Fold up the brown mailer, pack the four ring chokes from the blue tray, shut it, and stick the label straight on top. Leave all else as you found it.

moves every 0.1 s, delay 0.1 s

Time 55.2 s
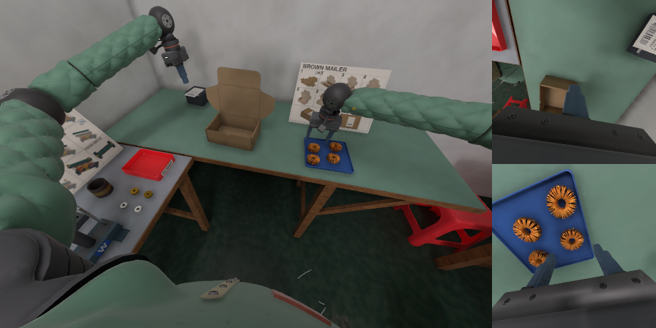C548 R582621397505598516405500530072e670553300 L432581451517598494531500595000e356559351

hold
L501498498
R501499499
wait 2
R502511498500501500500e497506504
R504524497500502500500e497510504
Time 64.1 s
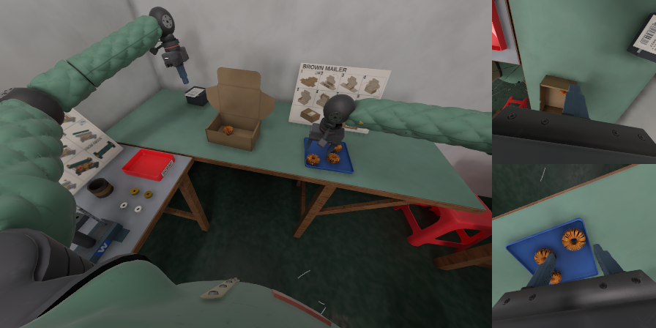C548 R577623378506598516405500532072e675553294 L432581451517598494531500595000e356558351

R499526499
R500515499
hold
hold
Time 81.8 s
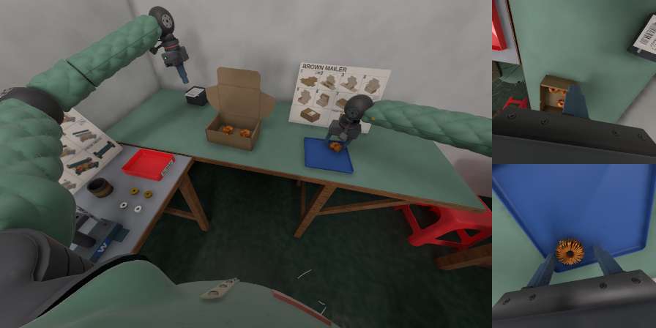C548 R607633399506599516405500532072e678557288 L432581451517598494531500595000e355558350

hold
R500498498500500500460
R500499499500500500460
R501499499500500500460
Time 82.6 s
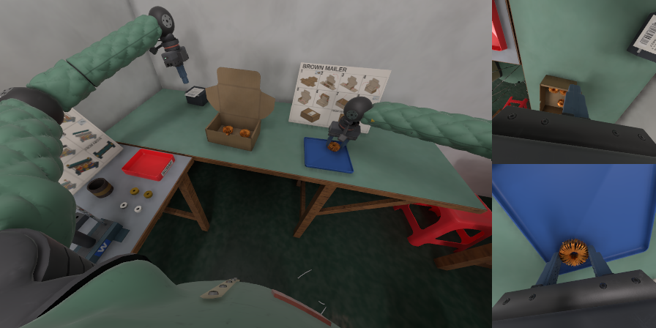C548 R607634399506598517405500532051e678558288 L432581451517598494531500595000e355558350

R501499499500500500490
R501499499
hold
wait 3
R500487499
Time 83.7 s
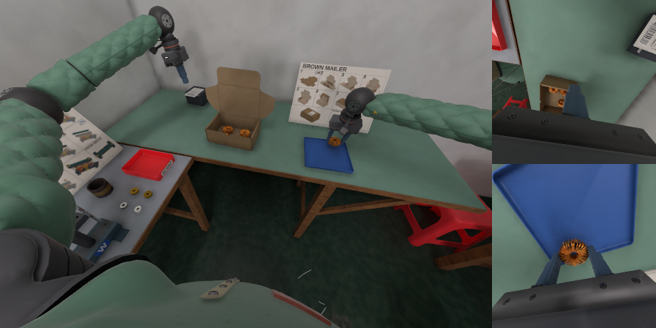C548 R603624399506598517405500532051e677554289 L432580451517598495531500595000e355558351

R445483508
R442488508
R443488508e468498541
R444488508e466496540 Le506499505
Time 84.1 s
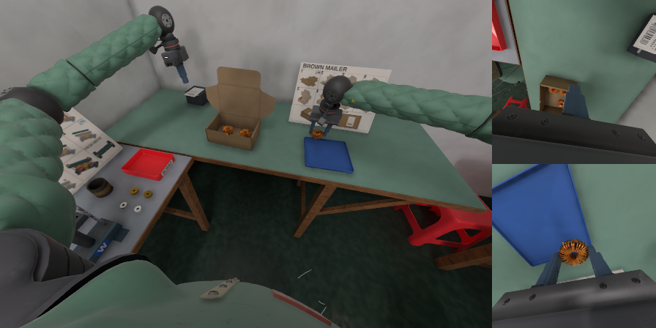C548 R580618403506598516405501532051e668551303 L432581451517598494531500595000e356558350

R444488508e464497539
R443490507e461500539
R443489509e459500538
R443490509e456500537 Le508507506
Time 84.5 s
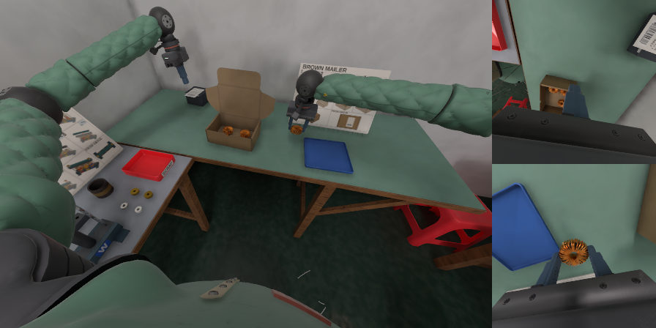C548 R560615406506598516405500532051e655549318 L432581451517598495531500595000e355558350

R442491510e454500536
R442492508
R444492506
R444494503
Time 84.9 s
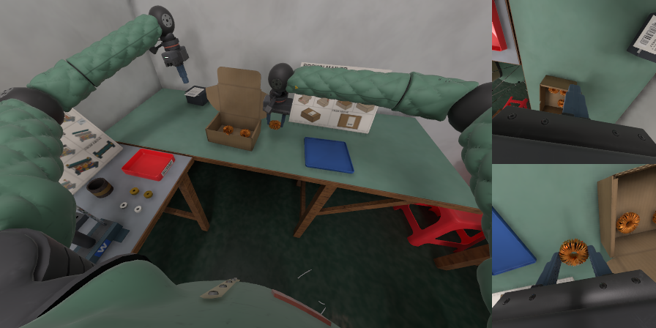C548 R532611411506598516405501532051e637547331 L432581450517598494531500595000e356558350

R442496501
R442497499
R443501497
R456515497
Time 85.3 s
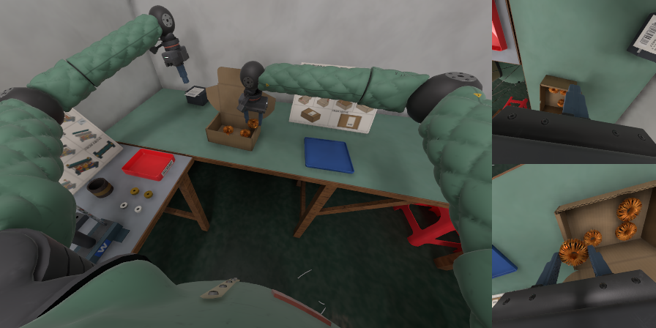C548 R511610412506598516405500532051e618547342 L432581450517598494531500595000e356558350

R470531497
R485543498
R496545499
R501537498
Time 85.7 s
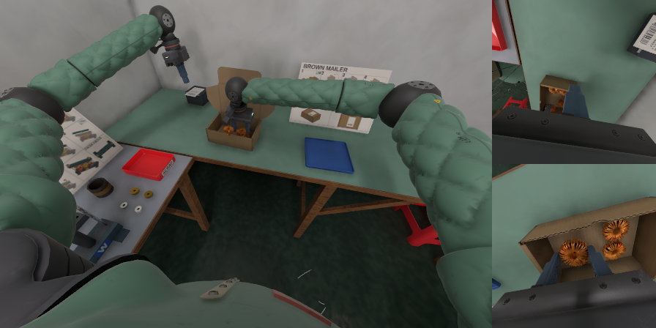C548 R497622411506598516405500532051e607553347 L433581450517598494531500595000e357558350

R501524498
R500510498
hold
R501498499
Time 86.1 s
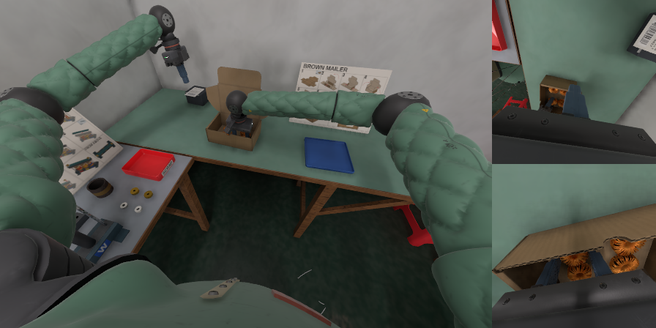C548 R496634411506598517405500532051e606560347 L433581450517598495531500595000e357558350

hold
hold
hold
R501498499500500500517
hold
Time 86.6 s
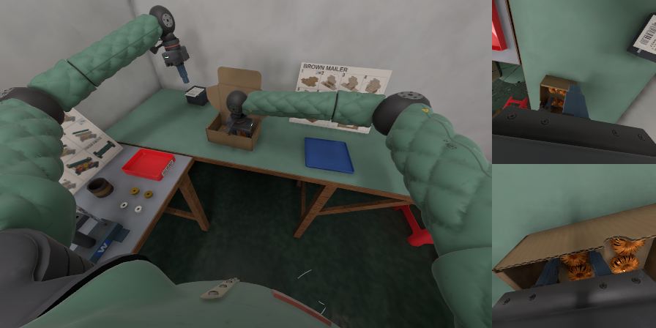C548 R497634411506598516405500532051e606560347 L433581450517598494531500595000e357558350

hold
hold
hold
hold
R500492499
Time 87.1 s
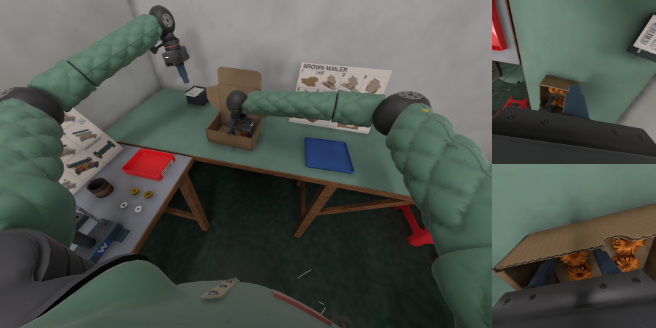C548 R497634411506598516405500532068e606560347 L433581450517598494531500595000e357558350

R500481499
R501465499
R502451498
R505449497500503502500
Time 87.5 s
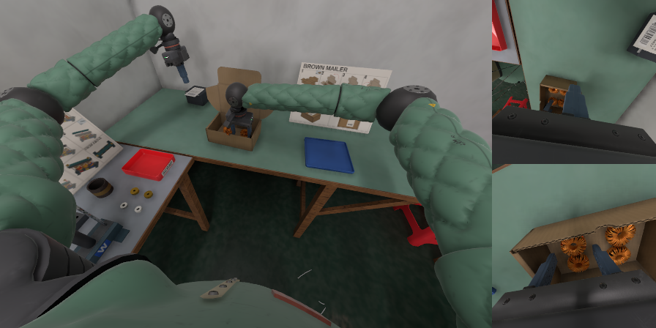C548 R497624411506598516405500532068e607556347 L433581450517598494531500595000e357558350

R510458497498509504500
R516470496497514506500
R519477496496517507500
R520481495496518508500
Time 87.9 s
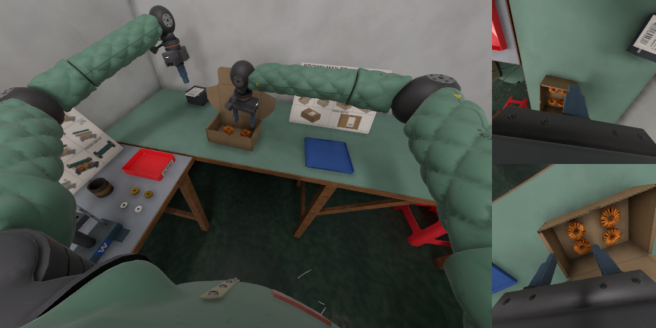C548 R500610411503599514410496543068e612549345 L433581450517598495531500595000e357558350

R520482495496518508500
R520483495496518508500
R519482495496518508500
R520482495496518508500 L504494500
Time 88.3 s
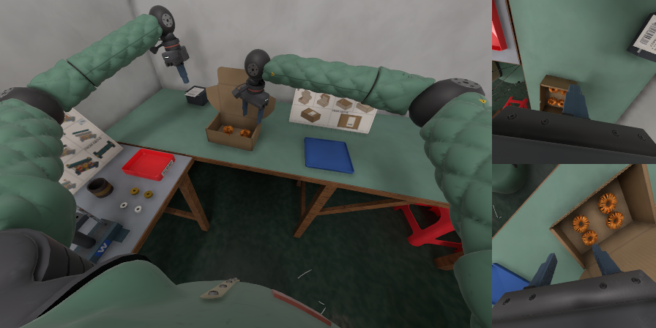C548 R508602409494599509425490565068e621550341 L433581450517598494531500595000e356558350

R520482495496518508500 L511487502501500501500
R521483496496518508500 L521477504501500502500
R520483497497518508500 L530467506501500503500
R520483498497518508500 L536460508501501504500e537482528
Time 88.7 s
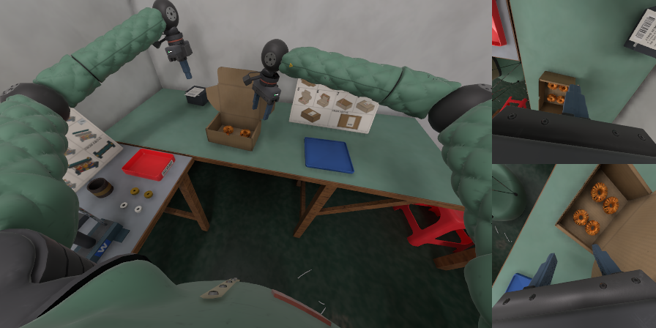C548 R516596408484599506446486583068e631551336 L437576452516599495530500595000e360557353

R519483500496518508500e508505496 L538459509501501504500e540477527
R518484504496518508500e512504493 L540462506502500504500e537469523
R517486506496518509500e511504492 L542469502502500504500e536471520
R517486509497519509482 L545476497502500503500e536475519
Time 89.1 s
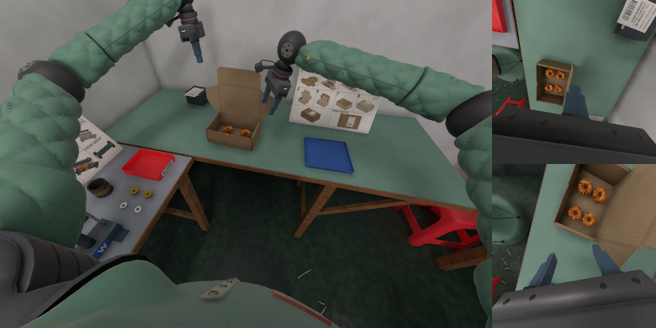C548 R524589408475597506471487595068e639551330 L452561455510599496531500595000e372546362

R516488511496518508500 L547486493501501503500e536483518
R515489515496518508500 L548492490501501503500e532480514
R514490518496518508500 L548497488501500503500e531483513
R514491520497518508500 L548498486502500503500e531491513
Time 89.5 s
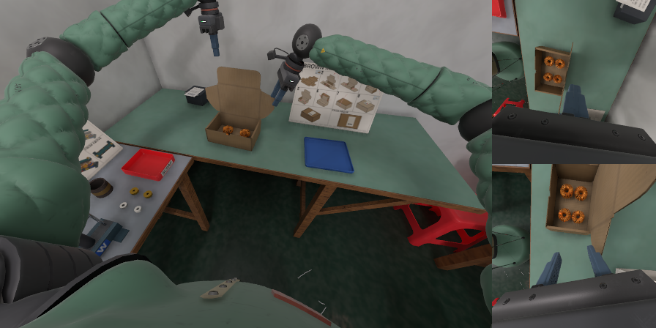C548 R531584414464593509502491600050e644552327 L473554453505600498532500595000e383536367

R514491521497518508500 L548500485501500503500e534498514
R513491519497517507500 L543500486501500502500
R510494514498513506500 L534500490501500502500
R506495508499508504500 L521499493
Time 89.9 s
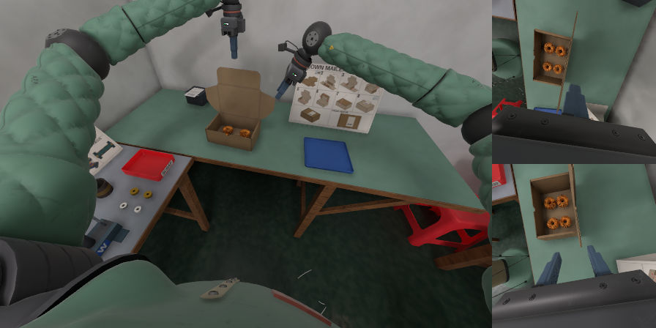C548 R536581423457589515528498596050e645553325 L491555448501600500532500595000e393532371

R503497502
L501498498
R499498499
hold
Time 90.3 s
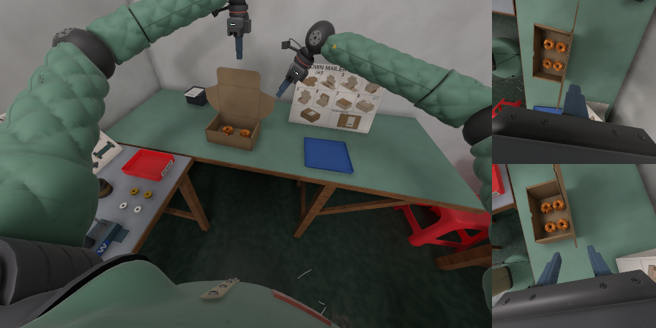C548 R537581425456588516532499595050e646554324 L495555447500600501532499595000e397532372

R498503500499500500500 L501501499
R495510501498499501500 L501506498
R490518503497499501500 L500515498
R486524504497499501500 L498524498
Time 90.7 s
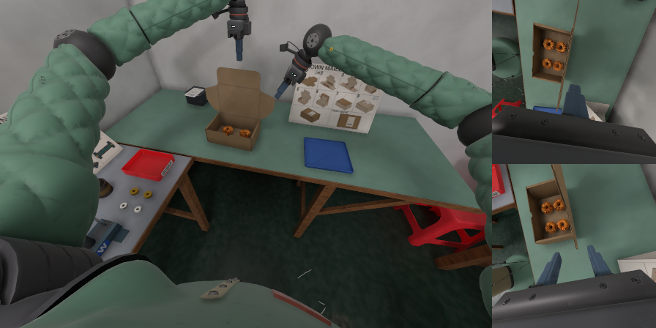C548 R535584426455588514531501595050e645555326 L495557447500600501532499595000e396533373

R485524504 L498525498
R488521502499500500500 L498519498500499500500e504510503
R494511501 L500509498
R498504499
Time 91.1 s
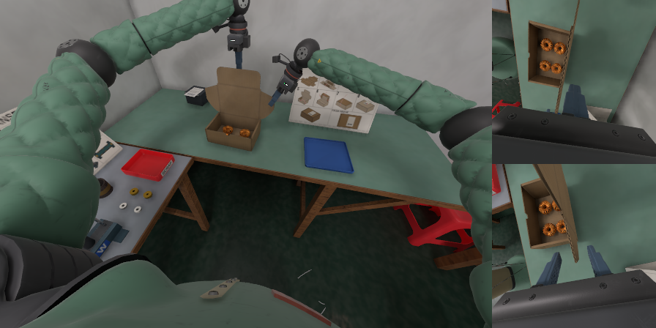C548 R530594427455589511531504595050e641560328 L494567446500600500531500595000e394537372

R500499498
hold
R500499499500500500460
R500499499500500500460 L500499499
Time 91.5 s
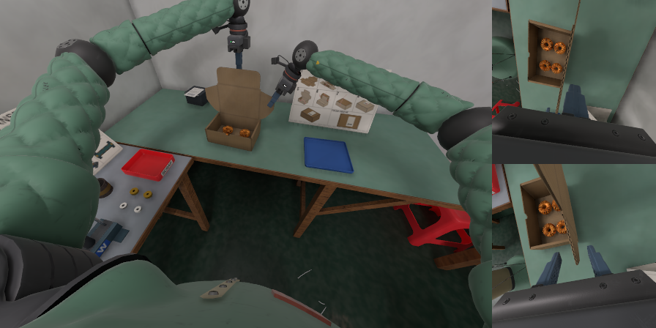C548 R529594427455588511531504595050e640561329 L494567446500600501531499595000e394537372

R501499499500500500460
R501498499500500500469
hold
hold
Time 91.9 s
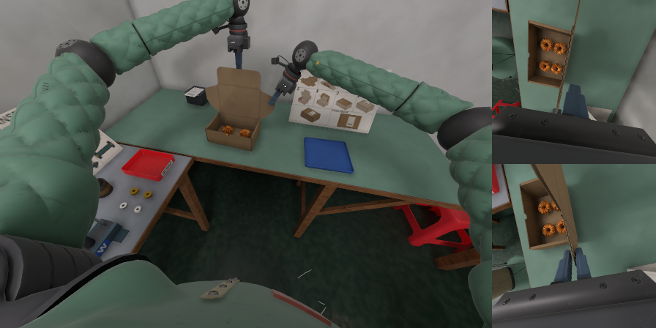C548 R529595427455589511531504595009e640561329 L494567446500600500531500595000e394538372

hold
hold
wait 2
L498499489
L495501479
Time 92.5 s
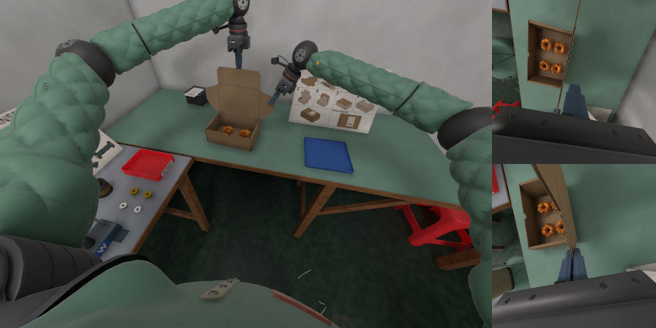C548 R529595428455589511531504595002e640561329 L494567446500600500531500595000e394538372

L491507469
L489516463
L489529464e481517493
L492539472e485518494
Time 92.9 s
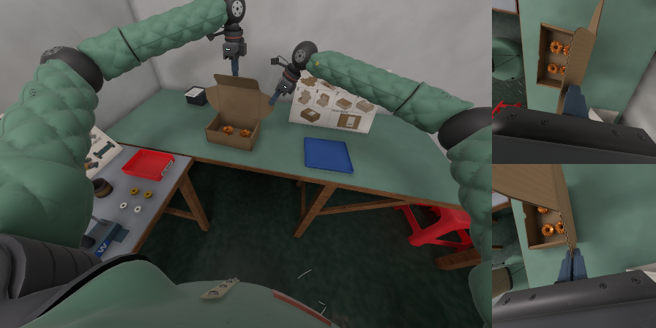C548 R529595427455589512530502595002e640561329 L490572434500600501531499595000e385540369

L497543485
R502498499 L501542497
L504532508
L505523512
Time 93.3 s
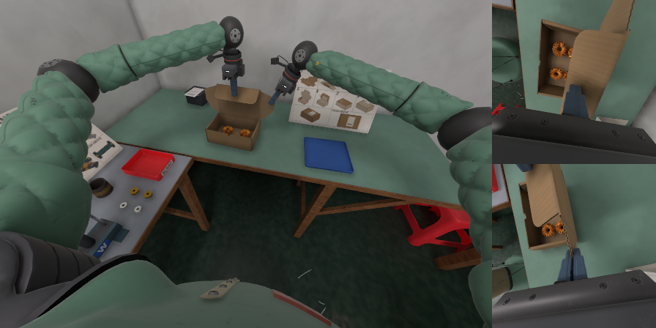C548 R529594428455589512531503595002e640561329 L489588430500600501531499595000e380547366

R502498498499500501500 L504511509
R501498498 L502503502
L498492492
L496482485
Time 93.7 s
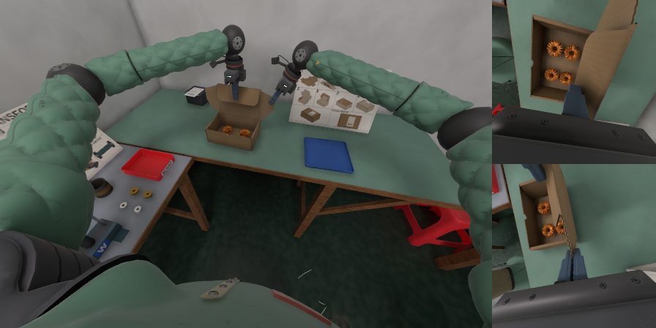C548 R530594428455589511531504595002e640561329 L490592433500600500531499595000e382550367

L497466488e501487500
L499454497500500500540
L497452510499500499540
L492459521499500497540
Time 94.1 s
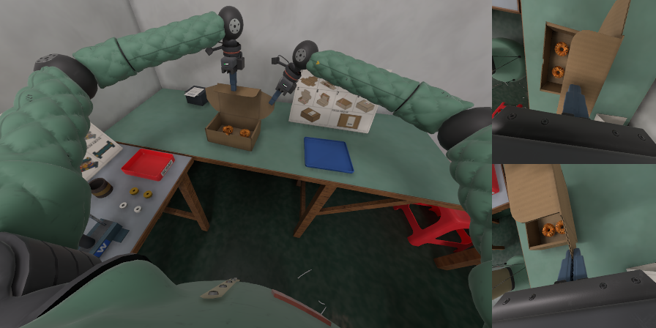C548 R530594428455588511531504595002e640561329 L489577430500600500531500595000e380544366

L476475525497499492540
L460489524495499488531e482509491
L451498523494499486500e477514488
L450501522495499485500e479517489
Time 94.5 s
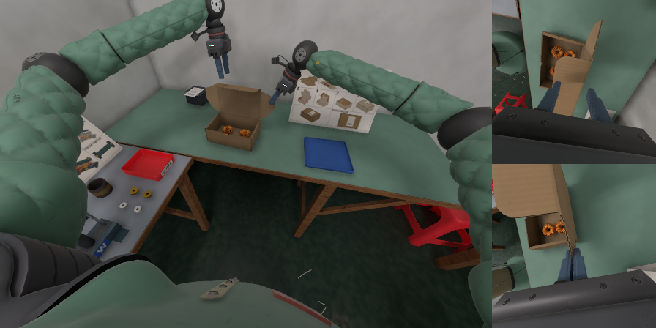C548 R529594428455588511531504595002e640561329 L479569439511599496530501595050e376543364

L453508521495499485500e482520490
L455514521495499486500e486522492
L461523519494499486500e491523494
L468530516494499486500
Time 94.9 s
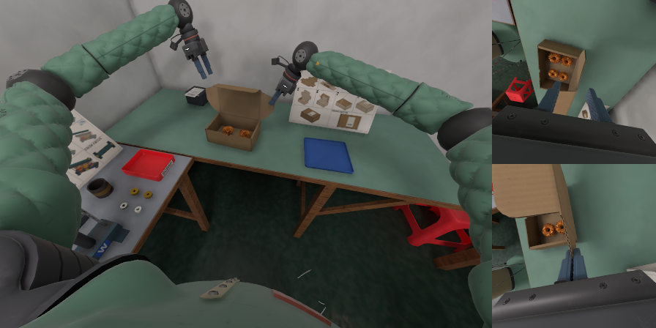C548 R530595428455588511531504595002e641561329 L459573449532594488530502595050e365550357

L486536508497499491500
L504537499
L514531494
L513523494
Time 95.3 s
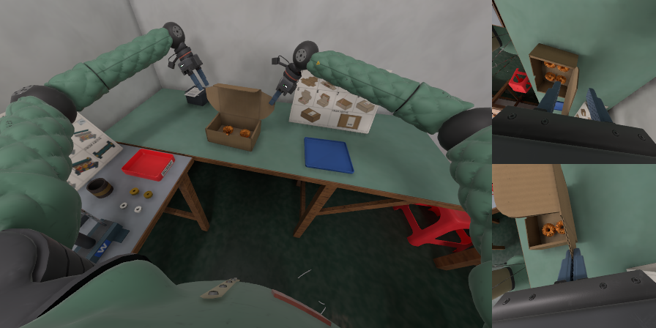C548 R530595427455588511531504595002e641561329 L453590452544588483529504596050e362559354

L507511496
hold
hold
L501498498500500500460
L501498498500500500460
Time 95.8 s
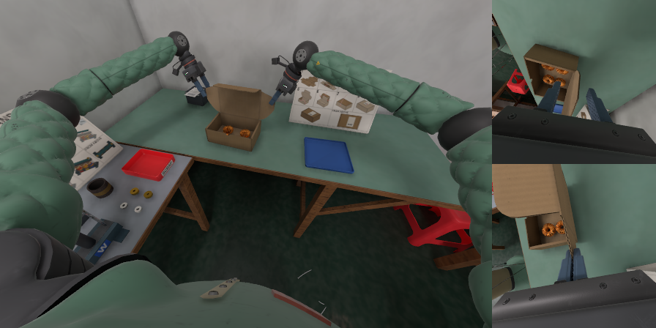C548 R530595427455588511531504595002e641561329 L455594452544588484529504596050e362562354

L501498499500500500460
L501498499500500500469
hold
hold
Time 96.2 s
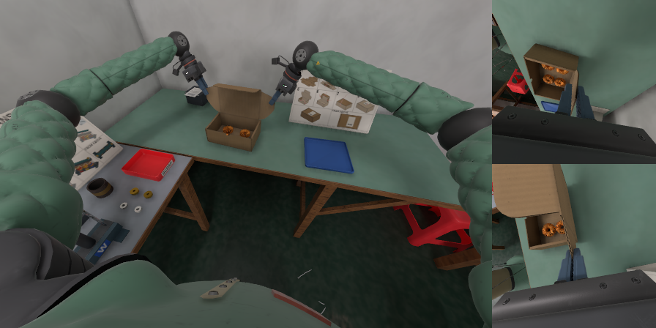C548 R530595428455588511531504595002e641561329 L455594452544588483529504596010e362562355

hold
hold
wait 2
R500498497500504500500 L501497497500497500500
R499498495500508500500 L501497494500493500500e499499499
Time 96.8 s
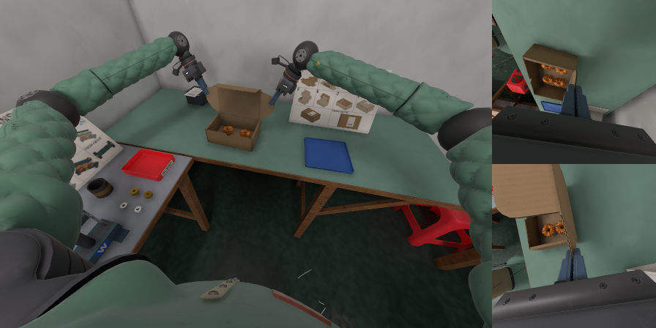C548 R530595427455588511531504595002e641561329 L455594452544588484528504596002e362562354

R497498493501513500500 L502497491501487500500
R496498491501517500500 L503497490501483500500
R494498490500519500500 L504498489501481500500
R494498491500519500500 L504498489500482500500
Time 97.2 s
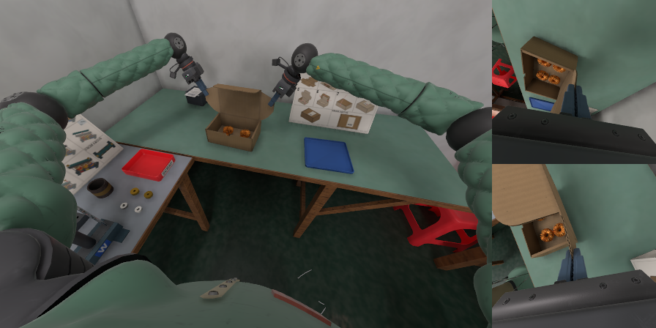C548 R529595425458589520547502588002e644560327 L455594449546589493512502599002e356561350

R493498492500518500500 L504498490500482500500
R493499492501519500500 L504498490501481500500
R492499491501519499500 L504498489501481500500
R492499491501519500500 L505498488501482500500e494499494
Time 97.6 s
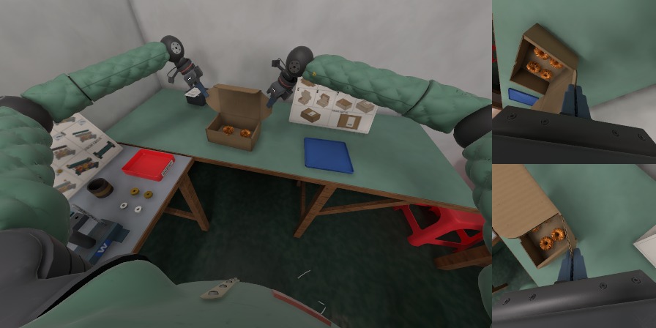C548 R527595422467589533572501569002e645556326 L455594446546588508481501598002e350561344

R491499492501518500500 L505498488501482500500e494498494
R491499492501518500500 L505498488501481500500e495499495
R490500493502518500500 L505499489501481500500e497501497
R490500493502518500500 L506499490502482499500e498500498
